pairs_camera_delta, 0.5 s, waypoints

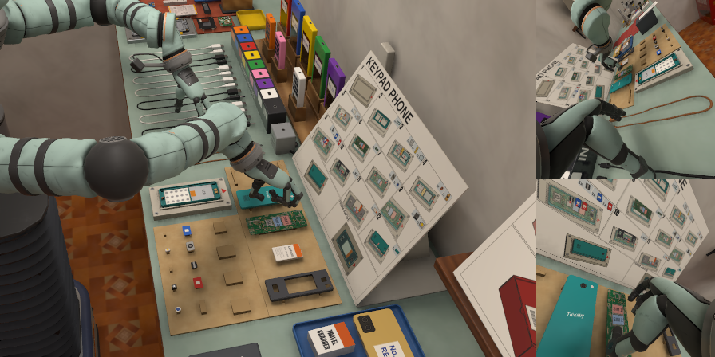R 14 51 1259, 0 74 67, 94 22 -25, 29, tips 13 11 91, 13 69 92, 5 36 62. L -168 -135 1415, -3 74 67, -75 -46 47, 81, tips 13 10 103, 18 -89 104, 3 -90 105. Base. Camera 922, 4 -74 -67

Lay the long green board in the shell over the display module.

R: position x=+3 y=+7 z=-8 rotation rx=+0.0 ry=+25.3 rz=+22.9 grip=+1 thumb thumb_x=+0 thumb_y=-1 thumb_z=+1 index index_x=+0 index_y=+0 index_z=+0 middle middle_x=+0 middle_y=+0 middle_z=+0 | L: position x=+0 y=+0 z=+0 rotation rx=-0.1 ry=+0.0 rz=+0.0 | base forward=+0 left=+0 turn_left=+0.0
